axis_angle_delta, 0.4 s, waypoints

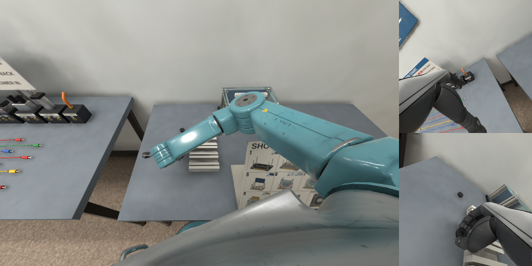R 445 -46 829, 1 0 -100, 78 -63 0, 19, tips 16 29 124, 24 64 125, 6 63 125. L 423 377 1213, 0 0 -100, -100 0 0, 96, tips 15 12 123, 21 -106 124, 4 -106 125. Base. Head -20 52. Camera 127 -25 1390, 58 -21 -79, -34 -94 0

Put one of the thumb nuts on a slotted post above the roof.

right position: 9.9 -2.9 4.1; rotation: -0.02 0.01 1.00 22.8; gripper: 0.5; thumb: 0.1 1.8 -0.6; index: -0.1 -0.8 -0.2; middle: 0.0 -1.0 -0.4
left position: 0.0 0.0 0.0
base: 0.0 0.0 0.0
